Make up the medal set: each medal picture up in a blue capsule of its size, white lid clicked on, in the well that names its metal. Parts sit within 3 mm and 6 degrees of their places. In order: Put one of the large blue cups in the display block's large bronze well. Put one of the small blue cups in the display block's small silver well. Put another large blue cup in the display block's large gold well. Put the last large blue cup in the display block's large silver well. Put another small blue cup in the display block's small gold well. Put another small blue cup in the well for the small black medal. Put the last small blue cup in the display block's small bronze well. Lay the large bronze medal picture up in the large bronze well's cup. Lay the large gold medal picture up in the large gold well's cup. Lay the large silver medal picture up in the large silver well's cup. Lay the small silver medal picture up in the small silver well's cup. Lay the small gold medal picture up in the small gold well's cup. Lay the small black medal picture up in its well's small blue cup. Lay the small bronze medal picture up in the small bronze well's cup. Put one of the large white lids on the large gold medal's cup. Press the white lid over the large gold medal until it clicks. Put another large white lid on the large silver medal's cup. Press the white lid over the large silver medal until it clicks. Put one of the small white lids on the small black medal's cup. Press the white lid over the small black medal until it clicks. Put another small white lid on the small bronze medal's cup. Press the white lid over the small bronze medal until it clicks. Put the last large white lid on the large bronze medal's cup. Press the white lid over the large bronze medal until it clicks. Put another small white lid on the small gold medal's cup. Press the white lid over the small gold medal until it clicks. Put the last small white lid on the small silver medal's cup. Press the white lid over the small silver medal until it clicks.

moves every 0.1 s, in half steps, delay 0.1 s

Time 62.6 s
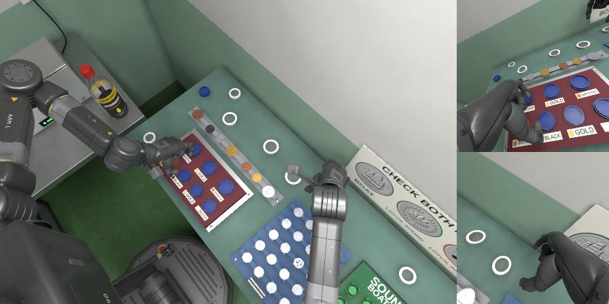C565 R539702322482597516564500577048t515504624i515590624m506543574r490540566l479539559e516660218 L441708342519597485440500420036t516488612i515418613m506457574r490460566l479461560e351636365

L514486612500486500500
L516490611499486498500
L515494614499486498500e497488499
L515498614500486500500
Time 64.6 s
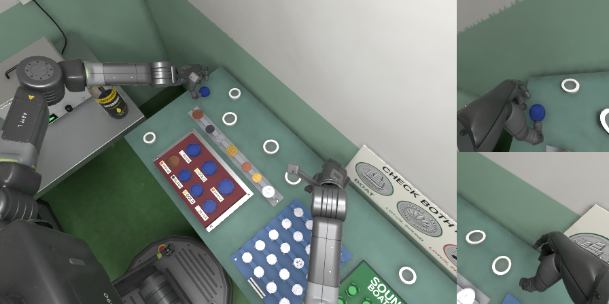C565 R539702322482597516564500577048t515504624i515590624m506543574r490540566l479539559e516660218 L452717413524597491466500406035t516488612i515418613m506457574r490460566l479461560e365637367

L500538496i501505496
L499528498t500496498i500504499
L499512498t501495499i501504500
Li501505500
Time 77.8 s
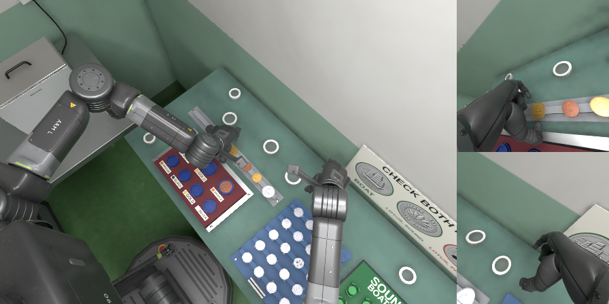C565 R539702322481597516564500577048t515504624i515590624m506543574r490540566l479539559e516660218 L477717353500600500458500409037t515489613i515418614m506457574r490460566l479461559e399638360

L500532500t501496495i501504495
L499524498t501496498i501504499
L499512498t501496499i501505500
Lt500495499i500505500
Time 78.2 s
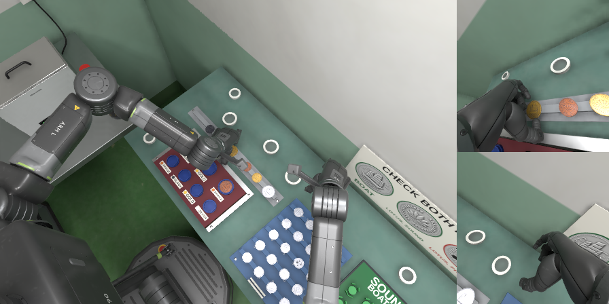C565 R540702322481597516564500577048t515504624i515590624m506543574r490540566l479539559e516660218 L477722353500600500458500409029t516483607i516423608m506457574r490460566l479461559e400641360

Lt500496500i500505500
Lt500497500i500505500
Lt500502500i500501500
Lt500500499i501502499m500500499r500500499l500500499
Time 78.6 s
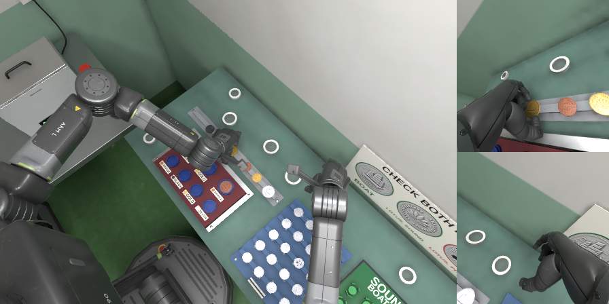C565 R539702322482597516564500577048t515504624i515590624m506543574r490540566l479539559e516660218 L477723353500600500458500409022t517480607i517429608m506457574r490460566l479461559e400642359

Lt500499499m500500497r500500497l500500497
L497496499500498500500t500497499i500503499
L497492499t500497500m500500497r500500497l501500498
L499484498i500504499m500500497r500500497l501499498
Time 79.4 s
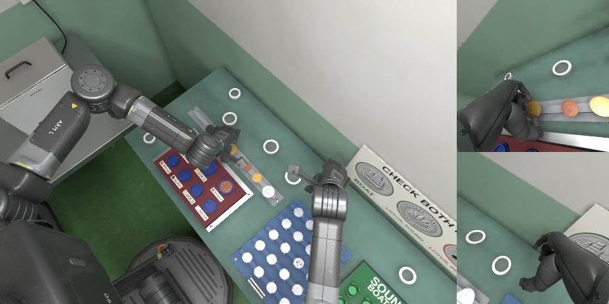C565 R540702322481597516564500577048t515504624i515590624m506543574r490540566l479539559e516660218 L476715351501600500458500409021t517479607i517429608m506457568r490459561l479459554e398637361

L430458441497500493500i500503499l500500501e453480518
L421480434497500493500e456494515
L431510443496500495500
L451526458497500497500
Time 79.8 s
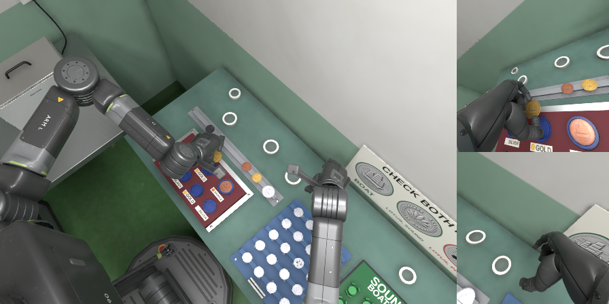C565 R539702322482597516564500577048t515504624i515590624m506543574r490540566l479539559e516660218 L463710340506600498458501409021t517479607i517429608m506457568r490459560l478459555e390635364

L475524478t500498499
hold
hold
hold
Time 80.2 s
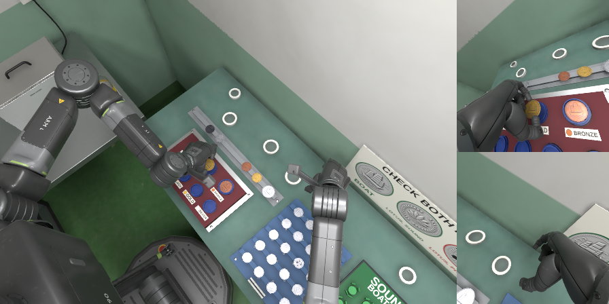C565 R540702322481597516564500577048t515504624i515590624m506543574r490540566l479539559e516660218 L460714338506600497458500409021t517479607i517429608m506457568r490459560l478459555e389638364

L497510497t499499499
L497520497500502500500
L497524497
L500514500
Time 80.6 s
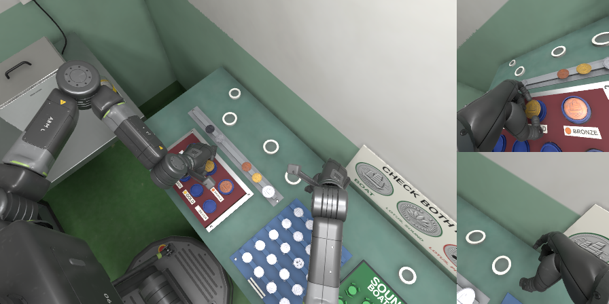C565 R539702322482597516564500577048t515504624i515590624m506543574r490540566l479539559e516660218 L459716337506600497458500409021t516479606i517429608m506457568r490459560l478459555e390639364

L500508500
hold
hold
hold
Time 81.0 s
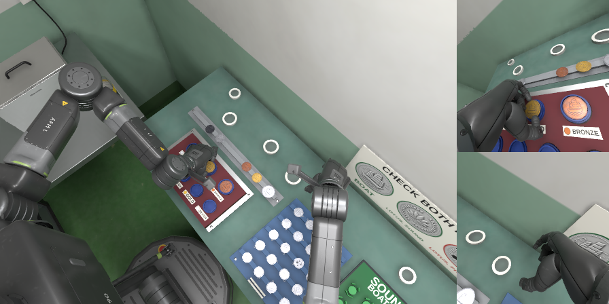C565 R539702322482597516564500577048t515504624i515590624m506543574r490540566l479539559e516660218 L459718337506600497458500409021t516479606i517429608m506457568r490459560l478459555e390641363

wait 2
Li500502500
Lt501500500i500501500
Lt500501500i500499500
L499494498t500502500i500498500
L499480498t499503500i499496500
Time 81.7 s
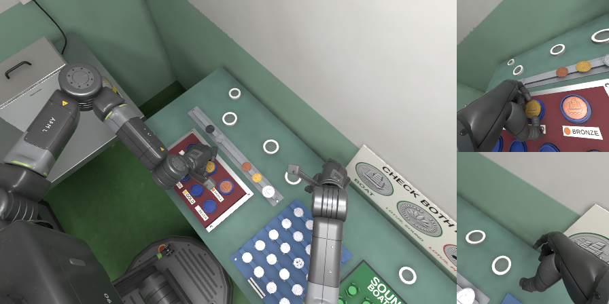C565 R539702322481597516564500577048t515504624i515590624m506543574r490540566l479539559e516660218 L459718337506600497458500409021t517479607i517429608m506457568r490459560l478459555e390641363

L503464497500502500500t498508504i498491502m500500503r500500502l500500502
L525458487502512499500t499508506i499490506m500500505r500501504e514468498
L550462476503522501500m500500505r500501504
L579472465503530503500t500503503i500497503r500500502l500500502
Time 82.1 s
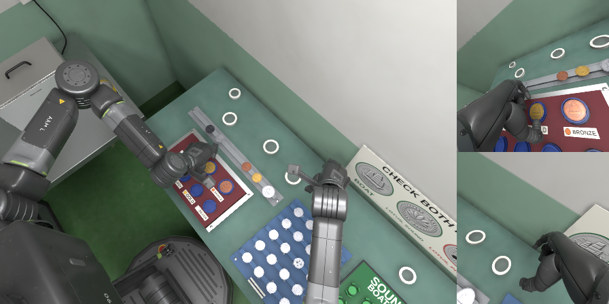C565 R539702322482597516564500577048t515504624i515590624m506543574r490540566l479539559e516660218 L462712336506600497453500411035t515487611i515418612m506457572r490460563l478460557e392636363

L592480460502532504500m500500502r500500502
L599488457503534503500e570492471
L598494455503534501500l501501501e573496463
L596500456503536501500l501501501e572500460
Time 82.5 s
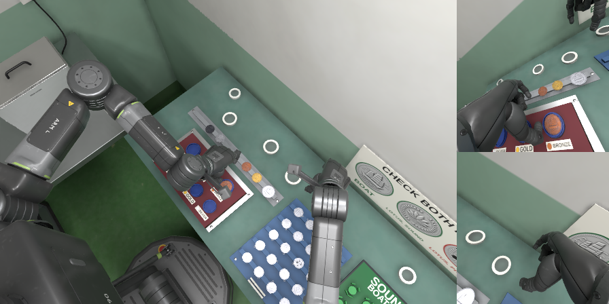C565 R540702322481597516564500577048t515504624i515590624m506543574r490540566l479539559e516660218 L480709329503600498436500424038t515489613i515417614m506457574r490460566l478460558e406634357

L594506456503534501500e566506460
L590516461503534501500e564514457
L582522464503532501500
L562528473503526501500
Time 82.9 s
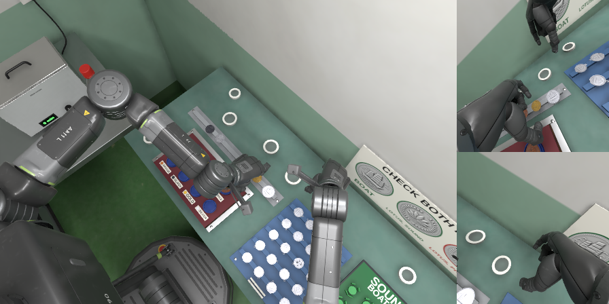C565 R540702322481597516564500577048t515504624i515590624m506543574r490540566l479539559e516660218 L498711321501600499420500440038t515489613i515417614m506457574r490460566l479461559e418636349

L541534480501520502500
L518524490500512500500
L505510498
hold
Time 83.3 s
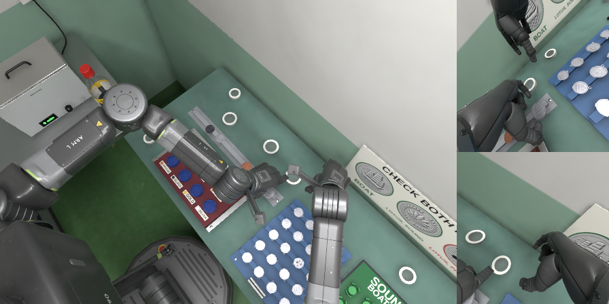C565 R540702322481597516564500577048t515504624i515590624m506543574r490540566l479539559e516660218 L506717317499600500413500450038t515489613i515417614m506457574r490460566l479461559e422639346

hold
hold
L497514499t501495494i501505494
L497526499
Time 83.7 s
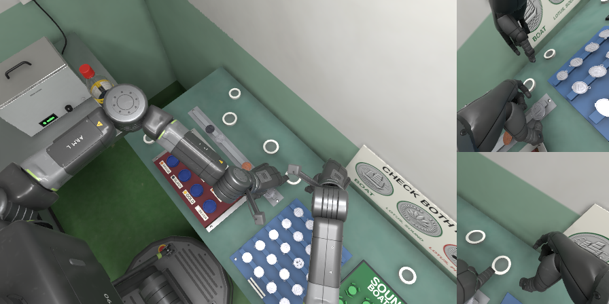C565 R540702322481597516564500577048t515504624i515590624m506543574r490540566l479539559e516660218 L506717317500600500413500450035t515488612i516419612m506457574r490460566l479461559e422640346

L497532499500498500500t501495495i501505495
L498522501t500496498i500504499
L496514502t500496499i500505500
Lt500495500i500505500
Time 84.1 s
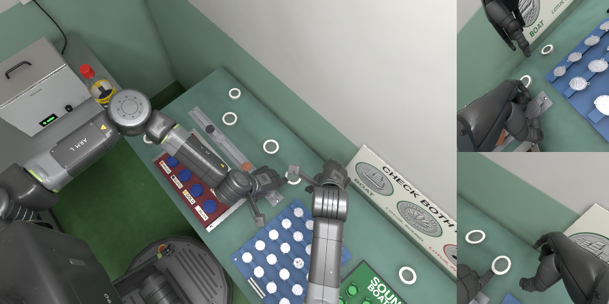C565 R540702322481597516564500577048t515504624i515590624m506543574r490540566l479539559e516660218 L506723317500600500414500450027t516482607i516424608m506457574r490460566l479461559e422643345

Lt501496500i501505500
Lt501497500i501505500
Lt500501499i500502499
Lt499499499i500503498m500500497r500500498l500500498
L497496499r500500497
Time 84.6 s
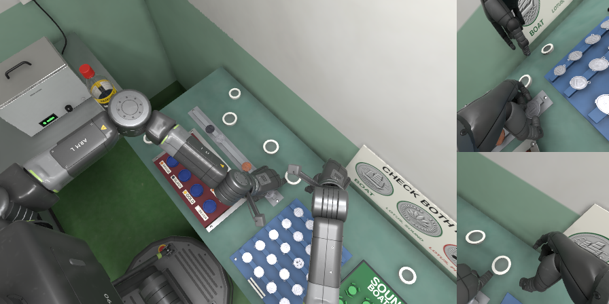C565 R540702322481597516564500577048t515504624i515590624m506543574r490540566l479539559e516660218 L506723317500600500414500450022t517480606i517429608m506457574r490460566l479461559e422644345

L497494499t500497499m500500497r500500497l501500497
L498490501t501497499i501503500m500500497r500500497
L498486501m500500497r500500497l500500498e503486501
L496472502m500500497l500499498
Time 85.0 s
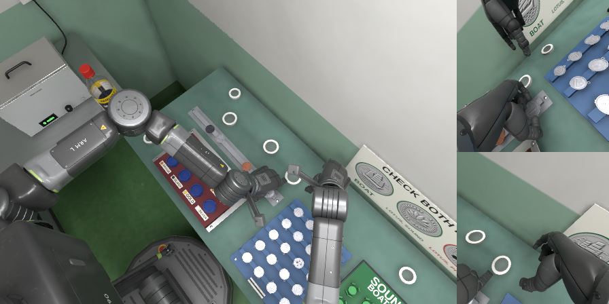C565 R540702322481597516564500577048t515504624i515590624m506543574r490540566l479539559e516660218 L506722317500600500414500450021t517479606i517429608m506457570r490460562l479460556e422643345

L491458504i500504499m500500497r500499498
L467446519499500498500
L438448534
L415458550497500499500m500499500r500499499l500500499e420464557
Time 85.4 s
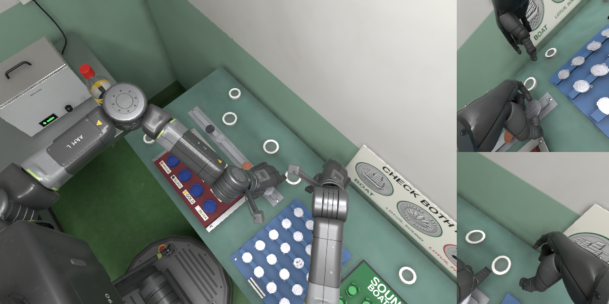C565 R540702322481597516564500577048t515504624i515590624m506543574r490540566l479539559e516660218 L502714319500600500414500450021t517478606i517429608m506457566r490459560l479459554e417637350

L402468556496500500500e406468559
L396478561e395476555
L394488562497500499500e388488549
L398490560497502497500e382492541
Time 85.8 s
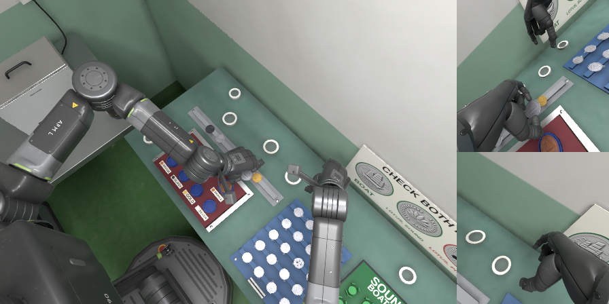C565 R539702322481597516564500577048t515504624i515590624m506543574r490540566l479539559e516660218 L486709329501600498414500449021t517478606i517429608m506456567r490459559l478459553e402633359

L396496561e377496534
L396498561497500499500e380494524
L398504560497500499500e376498515
L399510558497500499500e378502506
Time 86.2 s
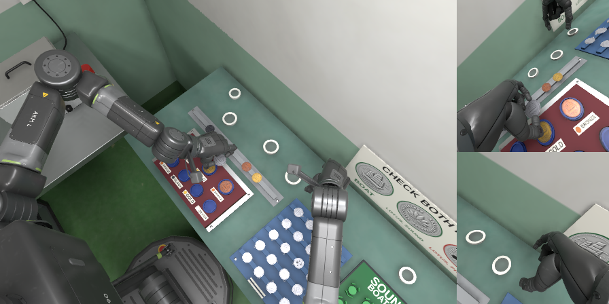C565 R539702322481597516564500577048t515504624i515590624m506543574r490540566l479539559e516660218 L467708341503600496413501450021t517478606i517429608m506456567r490459559l478459553e379631366

L406514554497500499500
L423524543
L446526530498500501500
L472518515
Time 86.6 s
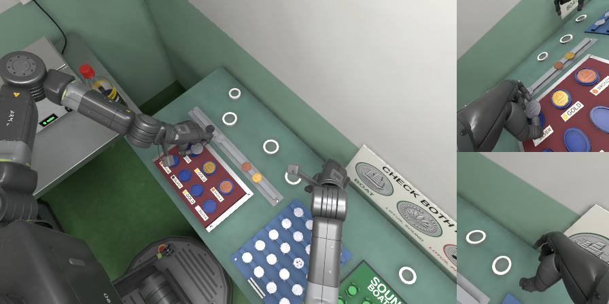C565 R539702322482597516564500577048t515504624i515590624m506543574r490540566l479539559e516660218 L449711351504600495413501450021t517478606i517429608m506456567r490459559l478459553e357632366

L490508507t499498499
hold
hold
hold
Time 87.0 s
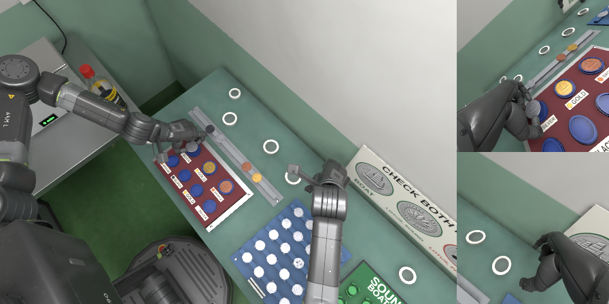C565 R539702322481597516564500577048t515504624i515590624m506543574r490540566l479539559e516660218 L445714354503600494413500450021t517478606i517429608m506456567r490459559l478459553e353634365

hold
hold
L500496496
hold
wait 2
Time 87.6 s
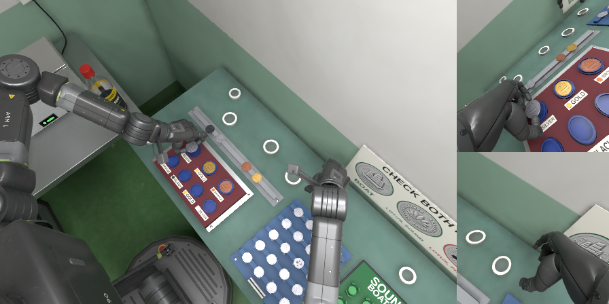C565 R539702322482597516564500577048t515504624i515590624m506543574r490540566l479539559e516660218 L445714353503600494413500450021t517478606i517429608m506456567r490459559l478459553e353634366

L499508498
L499518498
L499522498
L501516497
hold
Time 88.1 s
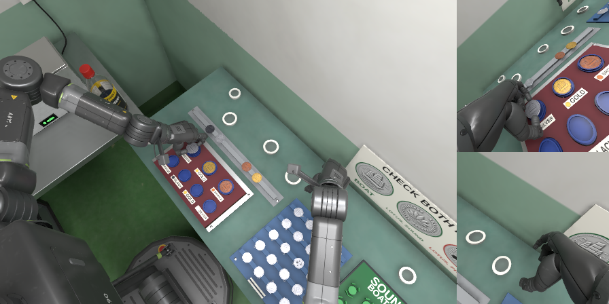C565 R539702322482597516564500577048t515504624i515590624m506543574r490540566l479539559e516660218 L445717353503600494413500450021t517478606i517429608m506456567r490459559l478459553e354636366

hold
hold
L499498498t499499500
Li500501500
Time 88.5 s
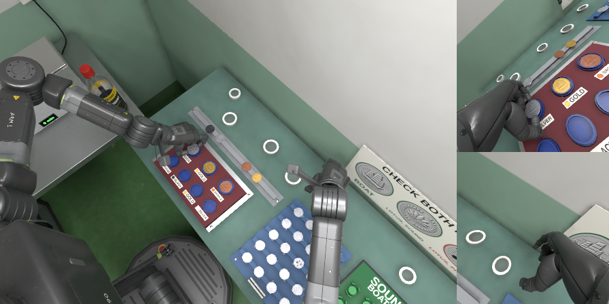C565 R539702322482597516564500577048t515504624i515590624m506543574r490540566l479539559e516660218 L446718353503600494413500450021t517478606i517429608m506456567r490459559l478459553e354636366

Lt500501500i500499500
L499492498i500498500
L500476500t500503500i500498500
L508460503500502500500t499506501i499494500m500500503r500500502l500500502
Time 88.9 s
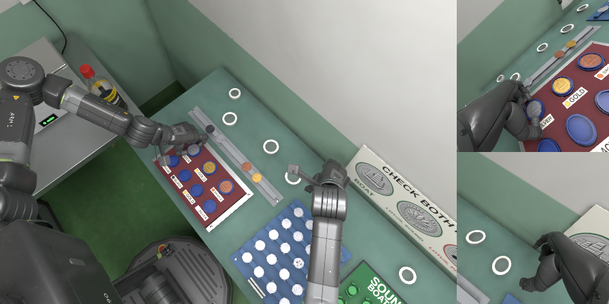C565 R539702322482597516564500577048t515504624i515590624m506543574r490540566l479539559e516660218 L446717353503600494413500450023t516480607i517427608m506456567r490459559l478459553e354635366

L535454515503508501500i499494500m500501505e528466503
L566464530505516502500m500501505
L591484543508520503500t500501500m500500504r500500502l500500502
L595506543508518503500m500500503
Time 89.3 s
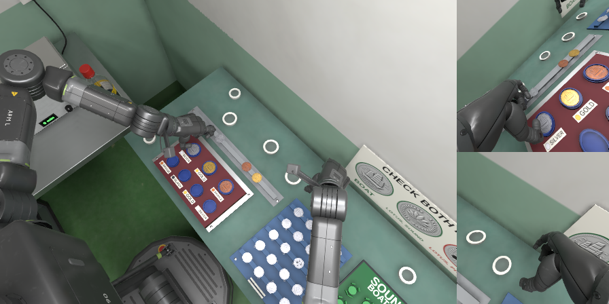C565 R539702322482597516564500577048t515504624i515590624m506543574r490540566l479539559e516660218 L454711358502600496410500456031t515485608i516422608m506457572r490459561l478459555e359631366

L576526534507516501500r500500502
L549536522504512500500r500500502l500500502
L521530508503508501500e534508498
Lr500500502
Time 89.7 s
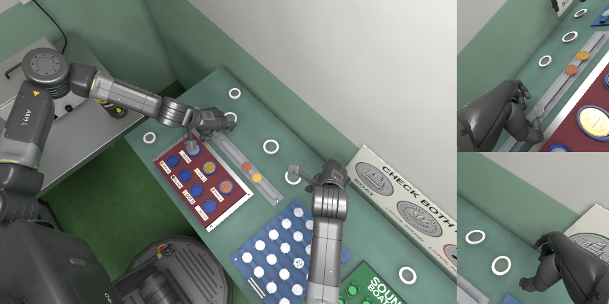C565 R539702322482597516564500577048t515504624i515590624m506543574r490540566l479539559e516660218 L467716364500600499406500466031t516485607i516421608m506457574r490459564l478460558e375631366

L499500498502500499500l500501501
Lr500501502l501501501
Ll501501501
hold
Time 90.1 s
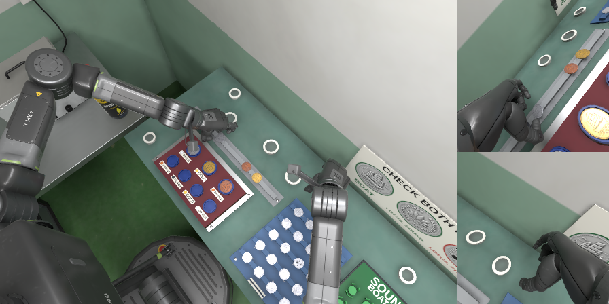C565 R539702322482597516564500577048t515504624i515590624m506543574r490540566l479539559e516660218 L467717364500600500406500466031t516485607i516421608m506457574r490460566l479461559e375631366

hold
L499512498t500498499i500503499
L499526498t501495499i501505500
L499532498
L500524500t501495500i501505500
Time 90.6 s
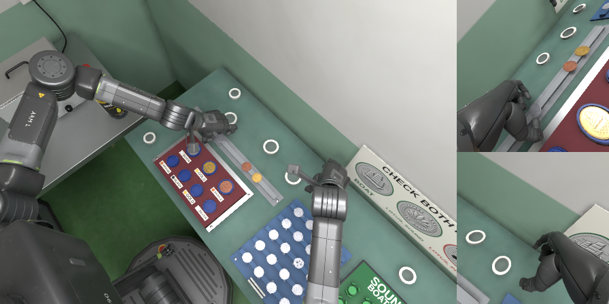C565 R539702322482597516564500577048t515504624i515590624m506543574r490540566l479539559e516660218 L467720364500600500406500466026t516482607i516425608m506457574r490460566l479461560e376633366

Li500505500
Li500505500
Lt500498500i500505500
Li501505500
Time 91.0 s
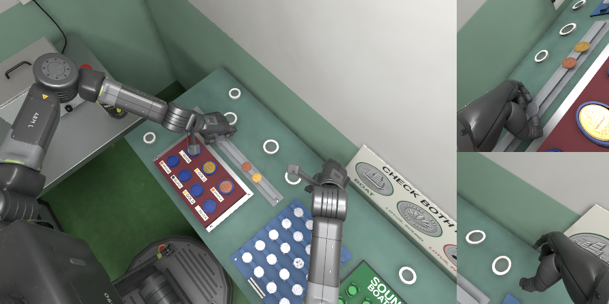C565 R539702322482597516564500577048t515504624i515590624m506543574r490540566l479539559e516660218 L468723364500600500406500466018t517477607i517432608m506457574r490460566l479461560e377635366

Lt501497500i501505500
Lt500496500i500503500
Lt500499499i500502499r500500499
L497496499t500498498i500503498m500500497r500500497l500500498
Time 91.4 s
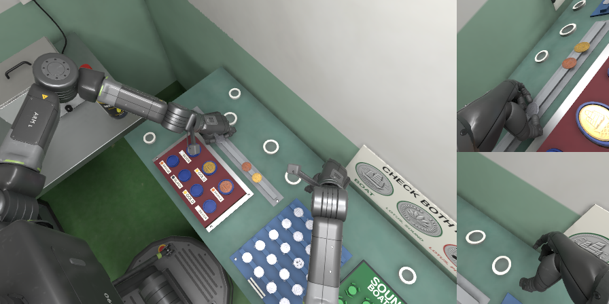C565 R539702322482597516564500577048t515504624i515590624m506543574r490540566l479539559e516660218 L468722364500600500406500466016t517476607i517434608m506457574r490460566l479461560e377635366

L497492499
L499486498t500496499i501504498m500500497r500500497l500500497
L500472496m500500497r500500497
L500458489t500497499m500500497l501499498
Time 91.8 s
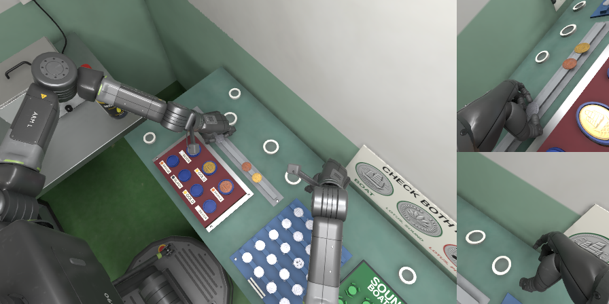C565 R539702322482597516564500577048t515504624i515590624m506543574r490540566l479539559e516660218 L467720364500600500406500465015t517475607i517434608m506457570r491460562l479461556e376634366

L495446463m500500497r499499497l500499498e491470500
L492448432497500499500
L490456402
L487468390496500500500
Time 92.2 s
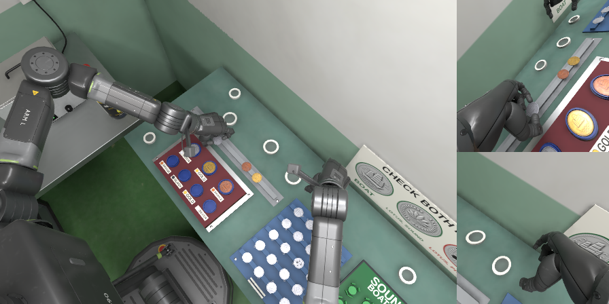C565 R539702322482597516564500577048t515504624i515590624m506543574r490540566l479539559e516660218 L466712356501600499406500465015t518475607i518433608m506457567r490459560l478460555e374630366

L487480381496500500500e517506499
L487488381496500500500e533508496
L486496379496500500500e542510497
L486500379e552518495
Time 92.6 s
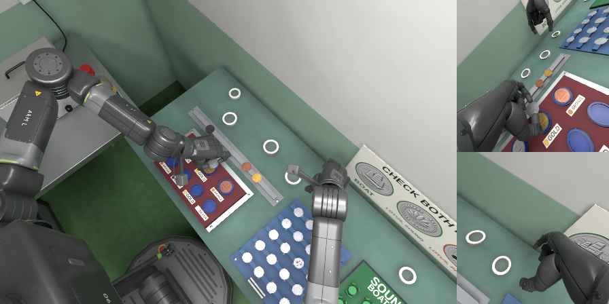C565 R539702322481597516564500577048t515504624i515590624m506543574r490540566l479539559e516660218 L464709331501600496406500465015t518475607i518433608m506457567r490459560l478460554e379631366

L486506384497500497500e559526489
L487512390497502497500
L489522411
L492526436497500499500
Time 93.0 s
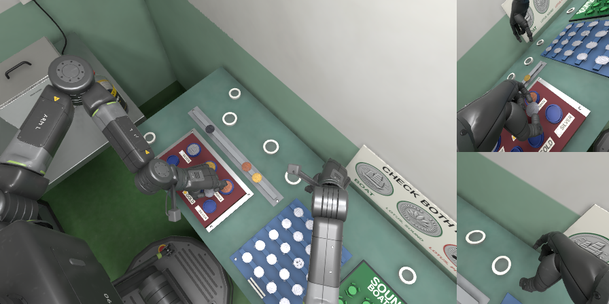C565 R539702322482597516564500577048t515504624i515590624m506543574r490540566l479539559e516660218 L461711310503600495406501466015t518475607i518433608m506457567r490459560l478460554e390637363

L495520465
L496508486498500501500
hold
hold
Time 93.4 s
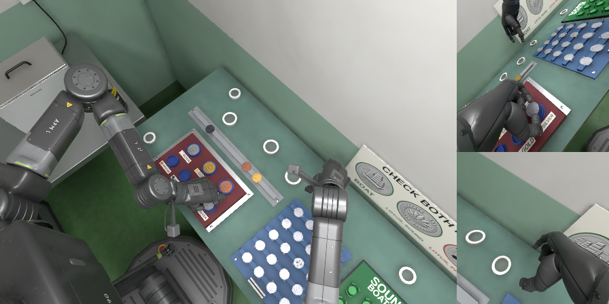C565 R539702322481597516564500577048t515504624i515590624m506543574r490540566l479539559e516660218 L461714306502600493406500466015t518475607i518433608m506457567r490459560l478460554e393640362

hold
hold
hold
L498500501
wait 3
